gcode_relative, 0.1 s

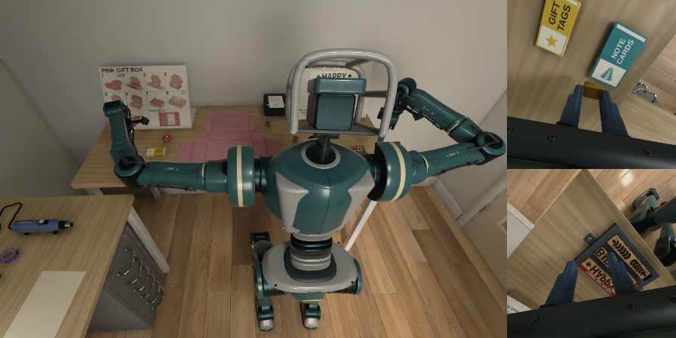R 342 -359 145, 1 0 -100, -86 50 -1, 42. L 346 670 84, -1 2 -100, -97 -26 1, 24. Base. Camera -450 190 801, 69 -2 -72, -3 -100 -1

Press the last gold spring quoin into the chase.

T2 G91 G1 X9.6 Y-24.9 Z0.1 A0.0 B0.0 C-0.4 S18.3
